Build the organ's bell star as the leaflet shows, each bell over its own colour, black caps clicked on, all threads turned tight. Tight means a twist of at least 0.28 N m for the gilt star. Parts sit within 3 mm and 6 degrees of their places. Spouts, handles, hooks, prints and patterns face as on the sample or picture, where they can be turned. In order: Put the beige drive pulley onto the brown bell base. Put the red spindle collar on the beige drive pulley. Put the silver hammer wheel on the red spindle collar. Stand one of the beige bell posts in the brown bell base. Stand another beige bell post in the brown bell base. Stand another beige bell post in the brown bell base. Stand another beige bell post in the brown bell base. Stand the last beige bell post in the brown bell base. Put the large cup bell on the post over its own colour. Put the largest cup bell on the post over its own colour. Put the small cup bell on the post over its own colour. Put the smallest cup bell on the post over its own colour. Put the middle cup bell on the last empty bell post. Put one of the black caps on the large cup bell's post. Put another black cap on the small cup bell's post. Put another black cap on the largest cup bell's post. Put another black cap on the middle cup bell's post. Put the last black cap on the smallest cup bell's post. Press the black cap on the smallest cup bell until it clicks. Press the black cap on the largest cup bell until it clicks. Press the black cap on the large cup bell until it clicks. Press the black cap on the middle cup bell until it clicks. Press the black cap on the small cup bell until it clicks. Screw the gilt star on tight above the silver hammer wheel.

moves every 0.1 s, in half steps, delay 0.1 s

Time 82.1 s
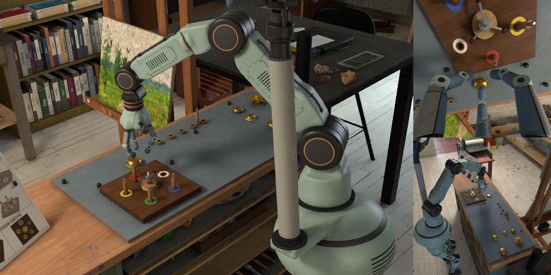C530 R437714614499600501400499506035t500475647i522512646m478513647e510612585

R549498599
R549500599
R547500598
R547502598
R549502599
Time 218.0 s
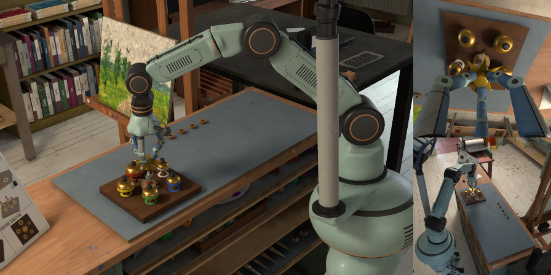C530 R445708589499600500408499461020t500480646i514508646m484508646e529618593

R503512499500498500500
R501514498
R499516497
R497518497
R498512499
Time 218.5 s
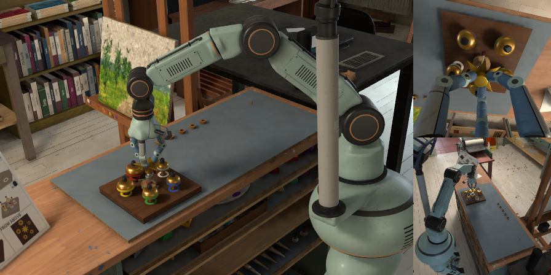C530 R446711589499600500408499460020t500480646i514508646m484508646e528619593

hold
Rt500513494i487490492
hold
R501500498500508500500
R501500498500546500500
R501500498500588500500
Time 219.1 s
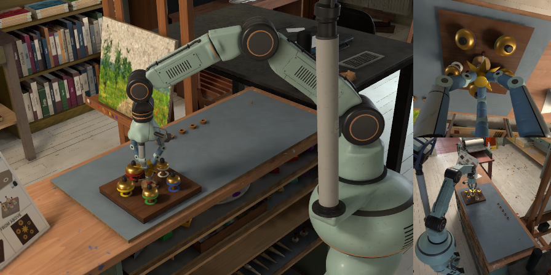C530 R445712589499600500407499462020t500480646i514508646m484509646e528620593

R501500498500608500500
R501500498499606502500
R502500496499568502500
R502500496500526500500
hold
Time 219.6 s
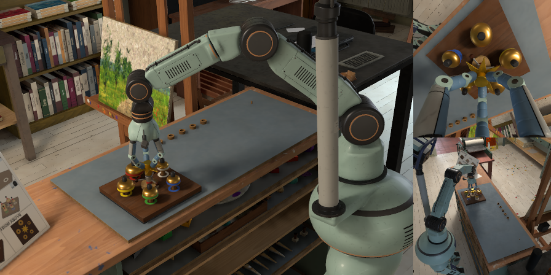C530 R445712589499600501408499539020t500481646i514508646m484510646e528620593

hold
Rt500509496i489493494m511491494
R502498496t500503499i496498498m504497498
Rt500499500i501500500m499500500
R502498496t500497500i503501500m498501500
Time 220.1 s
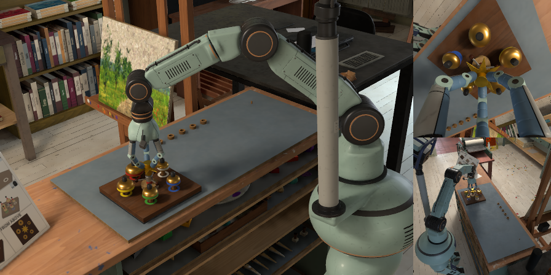C530 R445712589500600501409499541022t500480646i515509646m483511646e528620593

Rt500495500i505502500m496502500
Rt500483501i518510500m485508500
R497502501t500472501i526515500m472515498
R495506502t500470500i529517500m471516499
R489510506t500480500m481510500
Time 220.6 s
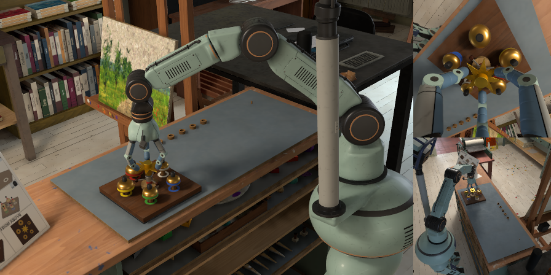C530 R445712588499600501409499541067t500458647i534519647m463522647e527620593

R483512508i512507500m492504500
R481508509t500497500i504502500
R482504506
R479502489500490500500
R468500469500480500500
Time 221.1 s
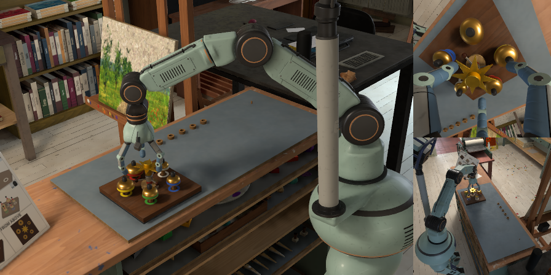C530 R441714590500600501409499541098t500443647i549528647m451528646e524624593

R450500464500476500500
R436500471499474502500
R435502494499474502500
R441502516500476500500t500502500
R458502537500476500500
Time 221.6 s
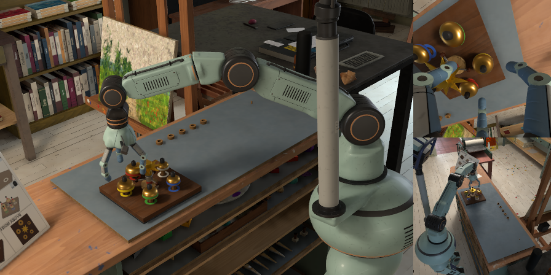C530 R427714584499600500402499518099t500441646i549528647m451528646e515640589

R477502549500474500500t500503500
R502500551501474503500
R526502546501474503500t500502500
R551498528500474500500
R564500508500474500500
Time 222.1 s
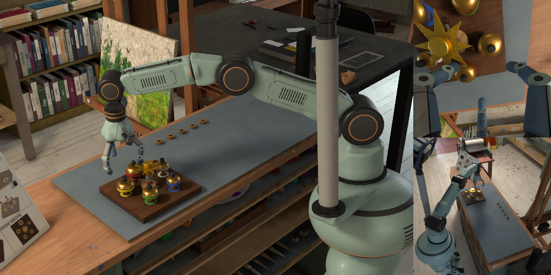C530 R426715596499600500400499494096t500446646i549528647m451528646e513645594

R564500482500476500500t500497500
R558500460501476498500
R543500440501474498500t500496500
R525500426501474498500t500496500
R499500426498476499500t500497500
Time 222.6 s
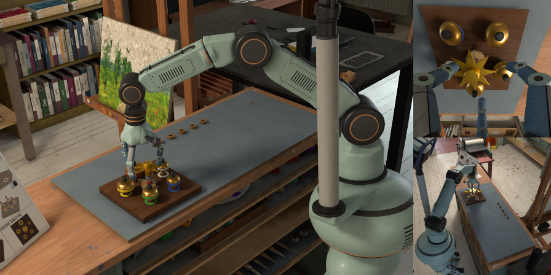C530 R440714587498600501404499471098t500444646i549528647m451528646e524625592

R474500433498476499500
R455502448500474500500
R444502468500474500500t500502501
R443502495500476500500
R448502519500476500500t500504501
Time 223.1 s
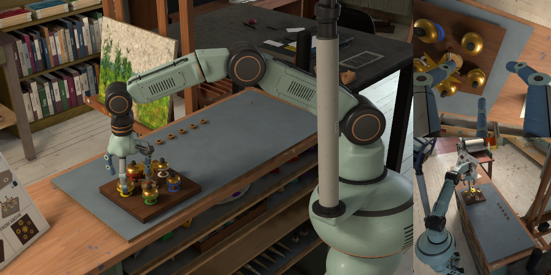C530 R432714573499600500414499449100t500439647i549528647m451528646e518634585

R465502542500476500500t500505500
R485502555499474502500
R513500556499474502500
R538498549500474500500
R559498530500474500500t500498500
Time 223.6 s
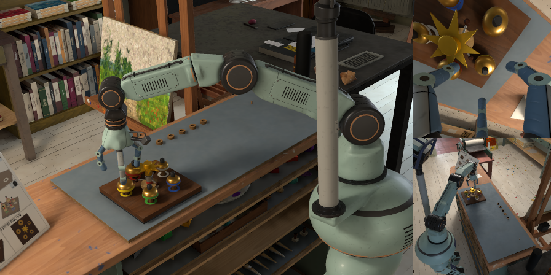C530 R428715584499600500429499430096t500446647i549528647m451528646e514641589

R571500511500476500500t500497500
R573500486500476500500t500496500
R568500464501474498500
R550500443501474498500t500497500
R529500432499476497500
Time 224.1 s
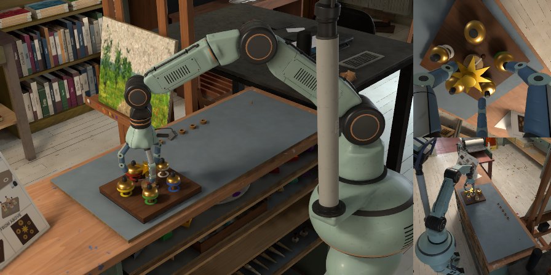C530 R446714582498600500447499415098t500442647i549528647m451528646e526621591

R503502432499476497500
R480502439500476500500
R462502458500476500500t500503500
R451502477498476499500t500504499
R450502505498474499500t500504499
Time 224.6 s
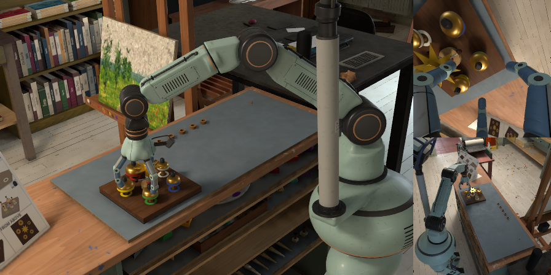C530 R443714567499600500468500405100t500440647i549528647m451528646e525623583

R455502529500474500500t500503500
R473500547499474502500t500501500
R495500559499476502500
R522500561500476500500
R541500557500474500500t500497501
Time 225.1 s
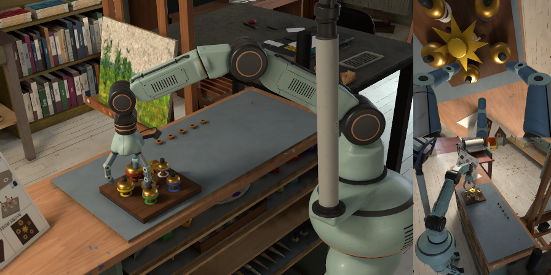C530 R436715577499600499492499400096t500447646i549528647m451528646e520631586

R551500539500474500500t500496501
R550500521500476500500
R531500509501486498500t500497500
hold
hold
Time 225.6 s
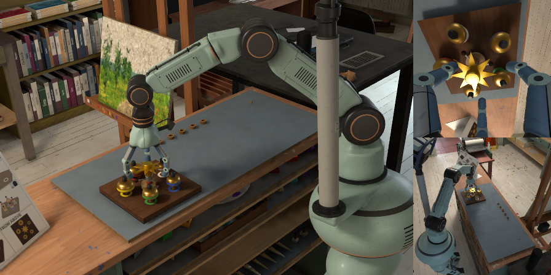C530 R446715584500600499511499401098t500443647i549528647m451528646e527620591

Rt500499500
Rt500506500i495497500m506497500
R500502504t500513500i490494500m511494500
R499504508t500512500i490494500m511494500
R499506513t500509500i490494500m510494500
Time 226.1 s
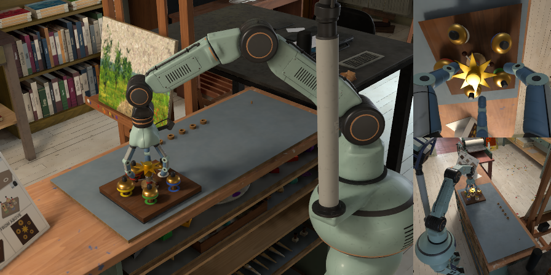C530 R446715585500600499510499401085t500448647i543525647m457525646e527621592

R498506514t500511500i489494500m510494500
R500506515t500500499i498499500m501499500
R498506514t500501499i497498499m503498499
R498502510t500510498i488493497m512492497
Ri487493497m514491497
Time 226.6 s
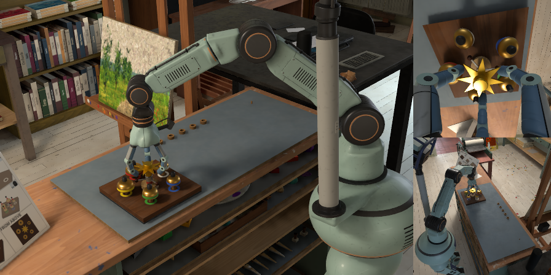C530 R446716589500600499510499401067t500455646i534520646m465522646e526621593

Ri489493497
R500500504t500507499i491493497m511491497
R500500504500508500500t500506499i492493497
R500498504499544502500t500506499i492493498m508491498
R500498504501582503500t500505500i495494499m505493499
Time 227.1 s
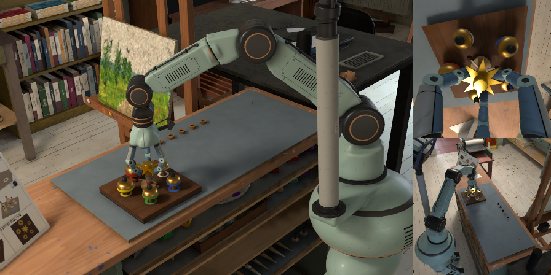C530 R446717588500600499504499400046t500466645i524517645m477518645e526621593

R500498504502602501500t500503500i498496500m502494500
R500500504500608500500t500501500i500496500m500495500
R502500505500608500500i501497500m499495500
R503500503500604500500t500499500i502497500m499496500
R504500502500580500500i502497500m498496499
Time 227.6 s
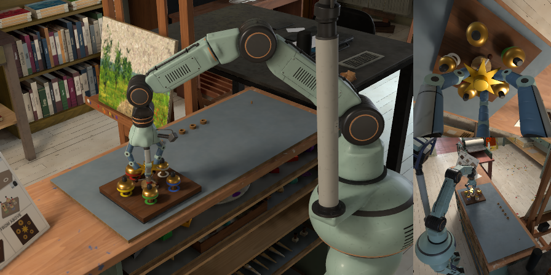C530 R445716589499600500423499437047t500466646i524518646m476519646e527621593

R504500502500556500500
R504500502500532500500m499496500
R504500502500514500500
R504500502500506500500
hold
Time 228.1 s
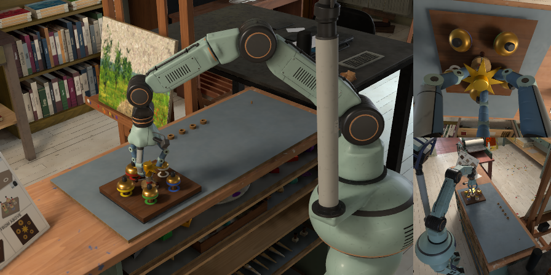C530 R445716589498600500405499469049t500465646i525518646m475519646e527621593

Rm499496500
hold
R504500500501508498500
R504500500500546500500
R504500500500582500500
R504500500500578500500
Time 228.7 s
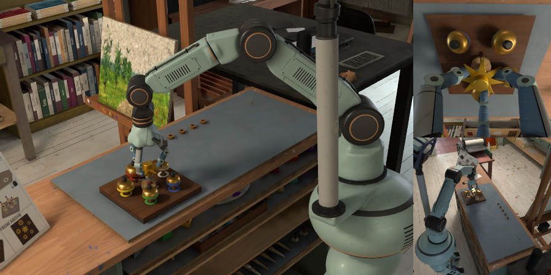C530 R445716589498600501402499483049t500465646i525518646m475519647e527621593

R504502500500554500500
R505500498500532500500
R505500498500516500500
hold
hold
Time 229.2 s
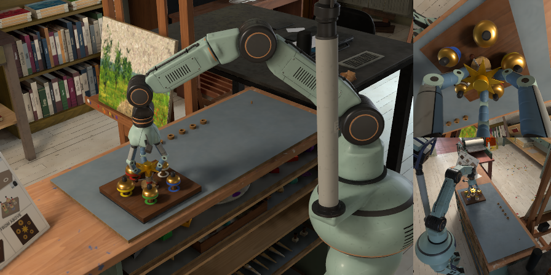C530 R445716589498600501404498527049t500465646i525518646m475519647e527621593

R503500497498538499500
R503500497498572499500
R503500497500570500500
R503500497500550500500
R503500497500530500500
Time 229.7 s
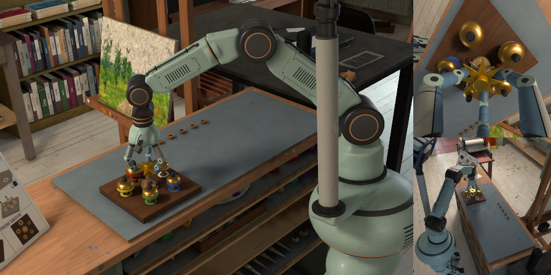C530 R445716590499600501420499560049t500465646i525518646m475519647e527621593

R503500497500516500500
hold
hold
R502500494500540500500
R502500494500578500500
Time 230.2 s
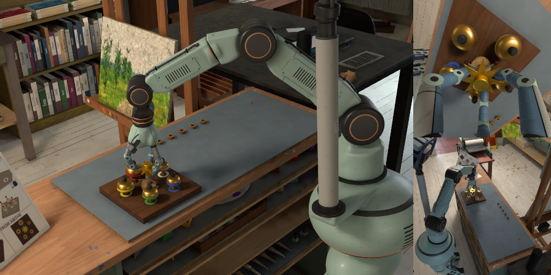C530 R445716590499600501430498571049t500465646i525518646m475519647e527621593

R502500494500574500500
R502500494500552500500
R502500494498530499500
R500500496498516499500
Rm498495500
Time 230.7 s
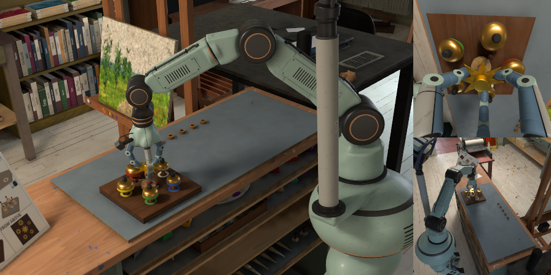C530 R446716590500600501475499597049t500465646i525518646m476520647e526622593

hold
hold
R501500494500546500500
R501500494500586500500
R501500494499582502500
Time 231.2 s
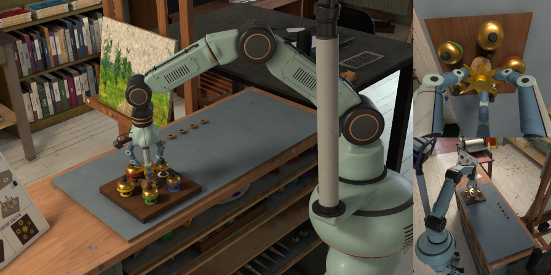C530 R445716590501600501490499599049t500465646i525518646m475520647e526622593

R500500496499556502500
R500500496500532500500
R498500495500516500500
hold
hold
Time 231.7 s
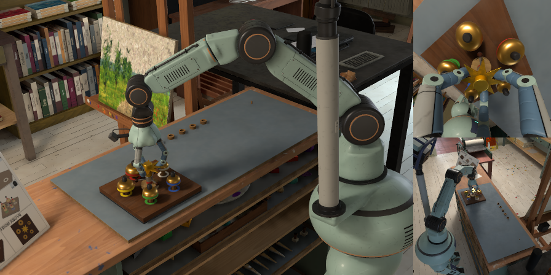C530 R446716590501600501535499594049t500465646i525518646m475520647e526622593

R498500495500540500500
R498500495500574500500
R498500495500570500500
R498500495499552502500
R497500497499532502500i501498500
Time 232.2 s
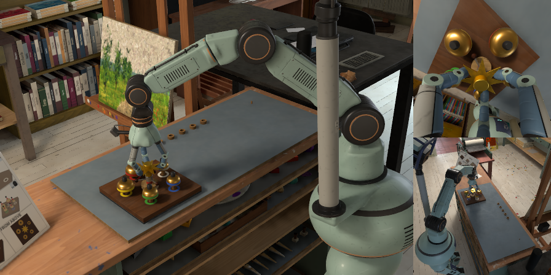C530 R446716590502600500567499574050t500465646i525518646m476521647e526622593

R497500497500516500500
hold
hold
R496500498499514502500
R496500498501524503500
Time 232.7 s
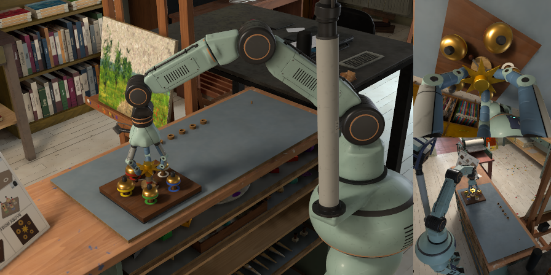C530 R446716589502600500577498563050t500464646i526517646m477522647e526622593

R496500498502522501500
R494500498500514500500
R494500498
hold
R496500498499504502500
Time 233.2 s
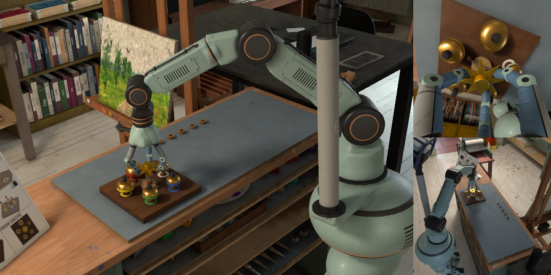C530 R446716589502600500585498553050t500464646i527517646m477523646e526622593

hold
hold
R494500498500512500500
R494500498500518500500
R496500498499518502500
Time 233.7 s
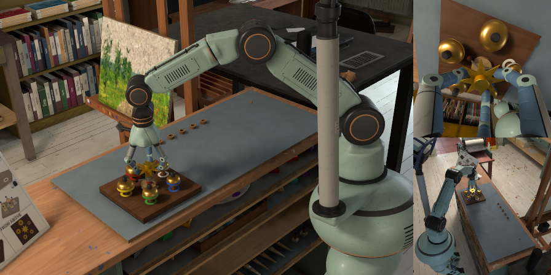C530 R446716589502600500586499551050t500464646i527517646m477523646e526622593

R496500498499514502500
hold
hold
R496500500500508500500
R496500500500514500500
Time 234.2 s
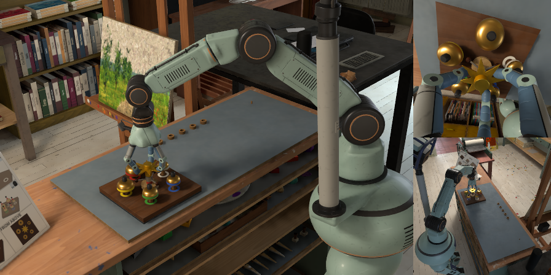C530 R446717589501600500590499544050t500464646i527516646m478523646e526622593

R496500500502514501500
R496498500501512503500
hold
hold
R493500501500488500500t500502500m496493500
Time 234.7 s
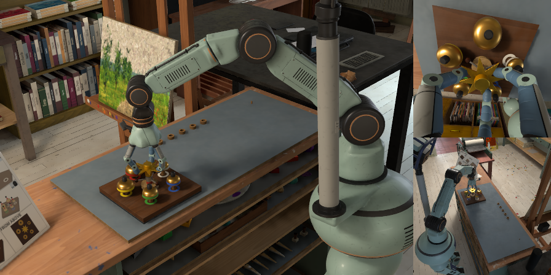C530 R446716589501600500593499538051t500463646i528515646m480524646e526622593

R493500501500474500500t500499501i502502501m492495501
R496498500500476500500t500492501i510506501m486500501
R498496499500484500500t500487500i516507500m482504500
R499486497500490500500i515506500m482503500
R499472497t500494499i511505499m486503499
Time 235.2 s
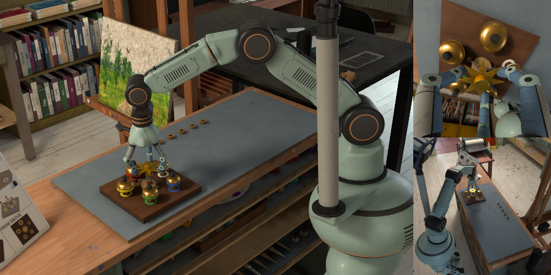C530 R446716589501600500585499553067t500457647i535522647m468524647e526622593

R500448500i504502500m493500500
R506426501t500499500m499499500
R524414499i499499500
R541412500
R561422500
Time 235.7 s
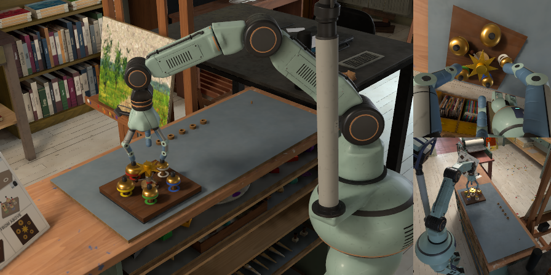C530 R448701589501600500584499555085t500450647i544525647m456525647e531616593

R576432500
R581440500
R578446501
R565454501
R551464502
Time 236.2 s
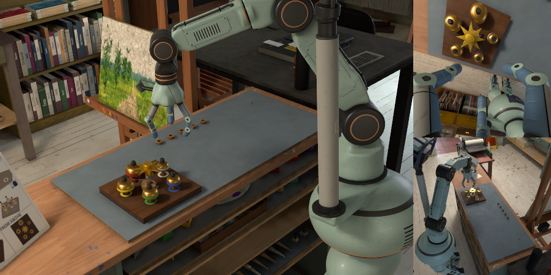C530 R467683589501600500584499555084t500450647i543525647m457525647e551600594

R534476501
R522484500
hold
R503498499
hold
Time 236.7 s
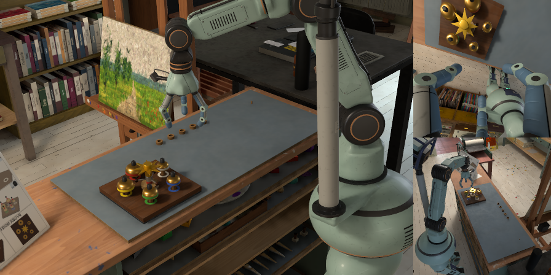C530 R476676589501600500584499555084t500450647i543525647m457525647e560595595

hold
hold
hold
hold
hold
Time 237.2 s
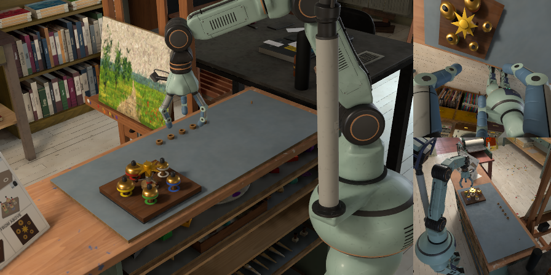C530 R476676589501600500584499555084t500450647i543525647m457525647e560595595

hold
hold
hold
hold
hold
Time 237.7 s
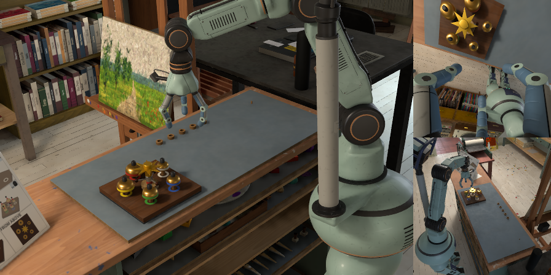C530 R476676589501600500584499555084t500450647i543525647m457525647e560595595

done
